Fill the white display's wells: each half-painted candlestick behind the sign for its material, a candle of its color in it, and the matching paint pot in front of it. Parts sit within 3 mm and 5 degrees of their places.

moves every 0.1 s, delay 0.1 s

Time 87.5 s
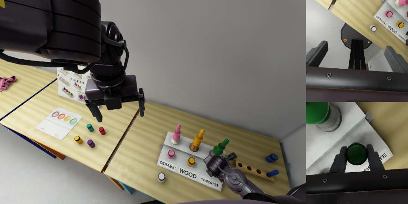C547 R579691301532593520553500415036e602602219 L475581309500600500599500516110e425482251

hold
hold
R499500499
hold
hold
R500499499
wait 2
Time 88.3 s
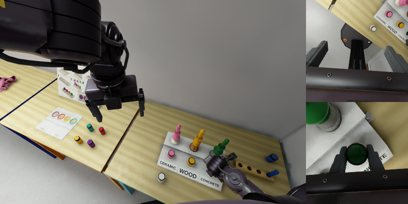C547 R579692301532592520553500415036e602602219 L475581309500600500599500516110e425482251

R499503499
R499507499
R499509500e503501509
R499511500e502502510
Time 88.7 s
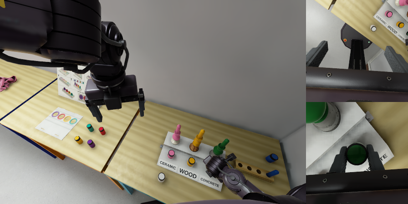C547 R579694301532593520553500415036e602602220 L475581309500600500599500516110e425482251

R500510499e500503506
R499508498e498503504
R499504499e499502503
Re499501502
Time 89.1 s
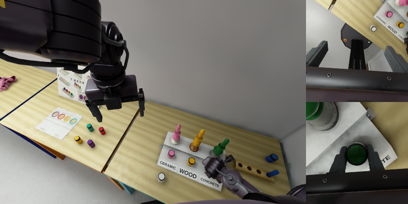C547 R579698302532592520553500415036e603603223 L475581309500600500599500516110e425482251

hold
hold
R499500499500500500525
hold
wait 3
